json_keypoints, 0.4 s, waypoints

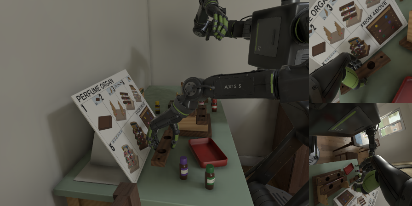R 289 -80 1162, 36 22 -91, -44 90 4, 52, tips 15 13 124, 21 81 126, 4 81 125, -13 81 121, -27 83 110. L 544 239 839, 0 0 -100, -93 38 0, 35, tips 16 -20 124, 21 -70 125, 4 -70 125, -13 -68 121, -28 -67 109. Base. Camera 594 846 1185, -4 -95 -31, -100 5 -4
{"right": {"points": [246.0, -106.0, 1271.1, 305.4, -112.4, 1160.9, 273.5, -47.4, 1163.8], "thumb": [14.7, 13.1, 124.1], "index": [20.6, 80.7, 125.5], "middle": [3.8, 80.5, 125.0], "ring": [-12.8, 80.5, 121.5], "little": [-27.2, 82.9, 109.6]}, "left": {"points": [544.1, 239.0, 959.3, 518.4, 249.6, 839.4, 569.5, 228.9, 839.3], "thumb": [15.8, -19.9, 124.4], "index": [21.3, -70.5, 125.3], "middle": [3.9, -69.6, 125.3], "ring": [-12.8, -68.5, 121.4], "little": [-27.9, -66.7, 109.5]}, "base": [0.0, 0.0, 0.000]}

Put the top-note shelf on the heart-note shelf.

{"right": {"points": [245.3, -107.3, 1270.4, 304.7, -113.7, 1160.2, 272.5, -48.3, 1163.1], "thumb": [14.7, 13.2, 124.1], "index": [20.6, 81.5, 125.5], "middle": [3.8, 80.6, 124.9], "ring": [-12.7, 80.7, 121.5], "little": [-28.0, 83.6, 109.4]}, "left": {"points": [532.4, 209.5, 989.3, 516.6, 222.7, 869.4, 548.0, 196.9, 869.3], "thumb": [14.8, -35.9, 121.4], "index": [21.1, -61.6, 123.3], "middle": [4.1, -65.7, 124.2], "ring": [-12.4, -65.9, 121.7], "little": [-27.7, -67.2, 109.4]}, "base": [0.1, -0.2, 0.000]}
